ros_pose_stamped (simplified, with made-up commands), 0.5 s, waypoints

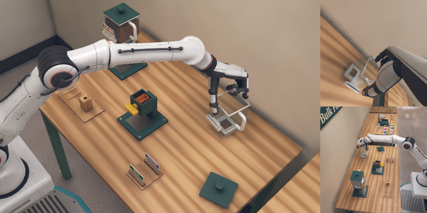R 819 -327 148, -5 -42 -90, 99 -13 0, 82, tips 21 -3 176, 21 137 178, 9 62 105, -14 57 94, -30 55 85. Base. Camera 14 -847 1169, 44 49 -75, 76 -65 1
pose: {position: {x: 0.8189, y: -0.3271, z: 0.1476}, orientation: {x: 0.734, y: 0.643, z: -0.164, w: 0.146}}
gripper: {position: 0.0815}
thumb: {thumb_x: 0.0211, thumb_y: -0.0034, thumb_z: 0.1764}
index: {index_x: 0.0211, index_y: 0.1367, index_z: 0.1783}
middle: {middle_x: 0.0091, middle_y: 0.0622, middle_z: 0.1050}
ring: {ring_x: -0.0139, ring_y: 0.0570, ring_z: 0.0938}
little: {little_x: -0.0302, little_y: 0.0554, little_z: 0.0847}
base: {forward: 0.0000, left: 0.0000, turn_left: 0.000}

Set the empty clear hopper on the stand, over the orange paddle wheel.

pose: {position: {x: 0.8190, y: -0.3268, z: 0.1394}, orientation: {x: 0.734, y: 0.643, z: -0.167, w: 0.142}}
gripper: {position: 0.0766}
thumb: {thumb_x: 0.0211, thumb_y: 0.0026, thumb_z: 0.1764}
index: {index_x: 0.0211, index_y: 0.1328, index_z: 0.1783}
middle: {middle_x: 0.0091, middle_y: 0.0621, middle_z: 0.1046}
ring: {ring_x: -0.0140, ring_y: 0.0570, ring_z: 0.0940}
little: {little_x: -0.0298, little_y: 0.0554, little_z: 0.0844}
base: {forward: 0.0002, left: -0.0004, turn_left: 0.000}
